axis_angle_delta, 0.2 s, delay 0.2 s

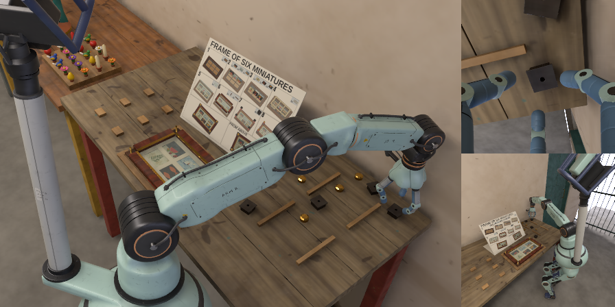R 404 -543 62, 0 1 -100, 23 -97 -1, 56, tips 0 -36 147, 31 18 147, -31 18 147. Base. Camera -587 -374 1075, 69 23 -69, 33 -94 1

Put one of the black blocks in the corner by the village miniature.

position: 0.2 -0.3 -1.7; rotation: 0.10 -0.30 0.95 1.6; gripper: 5.6; thumb: 0.0 0.0 0.0; index: 0.0 0.0 0.0; middle: 0.0 0.0 0.0
base: 0.0 0.0 0.0
